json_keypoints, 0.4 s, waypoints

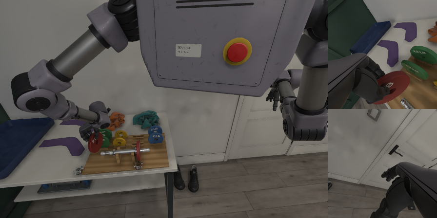R 530 -362 1147, 0 0 -100, 100 0 0, 96, tips 15 -12 123, 26 105 124, 5 106 125, -16 106 122, -40 102 103. L 116 585 1011, 0 -5 -100, 4 -100 5, 11, tips 16 -34 124, 22 -61 126, 5 -60 125, -12 -58 122, -30 -56 110. Base. Camera -405 -18 1590, 82 28 -51, 31 -95 -2
{"right": {"points": [530.4, -362.2, 1266.7, 472.2, -362.2, 1146.8, 588.2, -362.1, 1146.7], "thumb": [15.0, -12.0, 123.1], "index": [25.9, 105.4, 124.4], "middle": [5.0, 106.3, 125.3], "ring": [-16.1, 106.2, 121.7], "little": [-39.7, 102.0, 103.2]}, "left": {"points": [115.9, 591.5, 1130.9, 116.5, 569.7, 1011.9, 115.2, 600.8, 1010.3], "thumb": [15.8, -34.1, 123.8], "index": [21.6, -60.5, 125.8], "middle": [5.0, -59.9, 125.0], "ring": [-11.8, -58.3, 122.0], "little": [-29.9, -55.9, 109.7]}, "base": [0.0, 0.0, 0.000]}

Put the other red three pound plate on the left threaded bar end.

{"right": {"points": [530.9, -361.6, 1266.8, 472.8, -361.6, 1146.8, 588.8, -361.6, 1146.8]}, "left": {"points": [96.0, 600.9, 1080.9, 100.0, 584.9, 961.6, 93.9, 604.9, 960.6], "thumb": [19.0, -67.1, 107.7], "index": [19.6, -39.0, 116.5], "middle": [5.0, -50.5, 120.3], "ring": [-10.9, -51.7, 119.4], "little": [-30.1, -55.8, 109.7]}, "base": [0.1, -0.2, 0.000]}
